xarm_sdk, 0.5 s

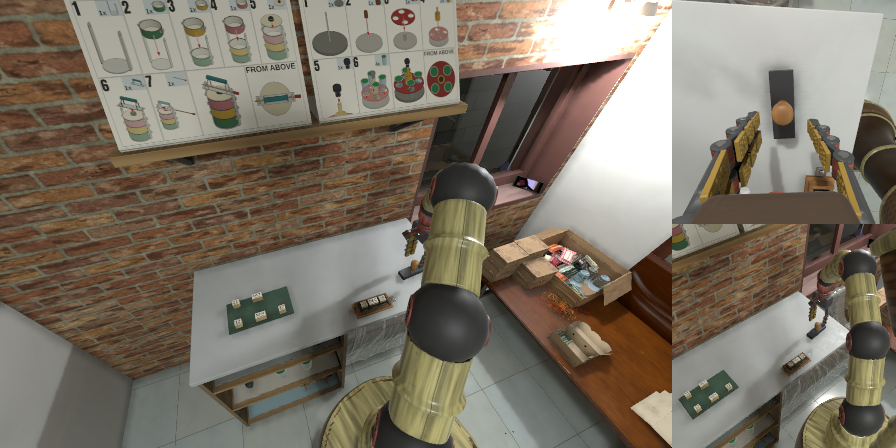R 439 -509 104, 0 1 -100, -99 15 0, 60. Camera 46 137 953, 60 -40 -69, -55 -83 0
arm.set_servo_cartesian([439.3, -508.7, 103.6, -179.9, 0.4, -98.6])
arm.set_gripper_position(388)

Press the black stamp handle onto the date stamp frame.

arm.set_servo_cartesian([440.6, -518.3, 102.6, -179.8, -0.1, -98.2])
